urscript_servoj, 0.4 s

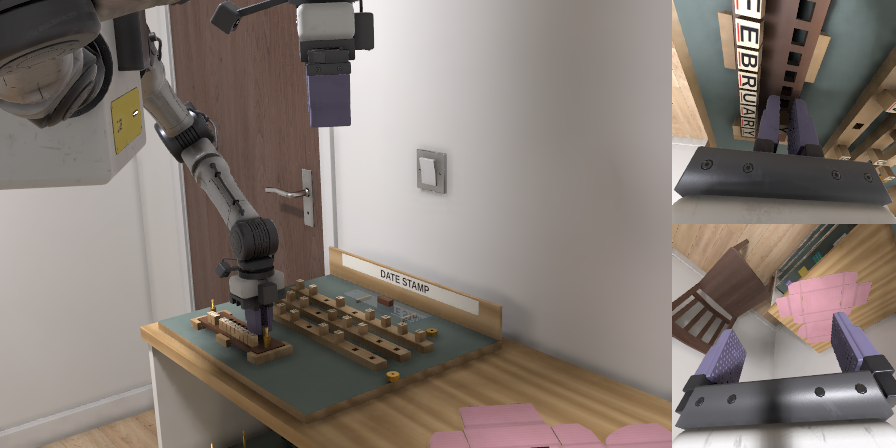R joints 139 75 -120 126 -70 97 -131, 365 -367 1401, 0 0 -100, 0 100 0, 94. L joints 14 62 -71 116 34 -63 6, 241 311 899, 0 0 -100, 83 55 0, 13. Torso joints 662. Base. Camera 332 -1241 1513, 4 96 -26, 100 -5 -4
servoj([2.4258, 1.3155, -2.0982, 2.2016, -1.2303, 1.7017, -2.2883]) # right
rq_move(0) # right
servoj([0.2357, 1.0751, -1.2407, 2.0228, 0.5997, -1.0923, 0.1057]) # left
rq_move(220) # left
set_torso([0.662])
set_base([0.000, 0.000, 0.0000])

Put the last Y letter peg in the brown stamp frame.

servoj([0.2334, 1.0702, -1.2416, 2.0142, 0.5968, -1.0877, 0.1042]) # left
rq_move(190) # left
set_base([0.000, 0.000, -0.0001])
